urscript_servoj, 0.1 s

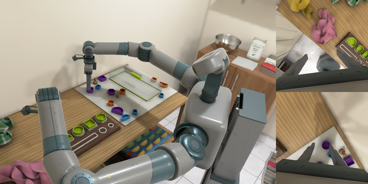R joints 93 29 -96 57 95 -88 2, 777 -283 78, 0 1 -100, 45 -89 -1, 64. L joints 111 59 -94 105 105 -101 76, 553 369 226, -1 0 -100, 48 -88 0, 128. Torso joints 634. Base. Camera 86 917 1023, 23 -78 -58, -93 -36 11
servoj([1.6272, 0.4998, -1.6683, 0.9992, 1.6562, -1.5339, 0.0321]) # right
rq_move(128) # right
servoj([1.9402, 1.0287, -1.6400, 1.8397, 1.8247, -1.7578, 1.3259]) # left
rq_move(0) # left
set_torso([0.634])
set_base([0.000, 0.000, 0.0000])

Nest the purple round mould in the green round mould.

servoj([1.6168, 0.5125, -1.6672, 0.9607, 1.6401, -1.5293, 0.0228]) # right
set_base([0.000, 0.000, 0.0003])
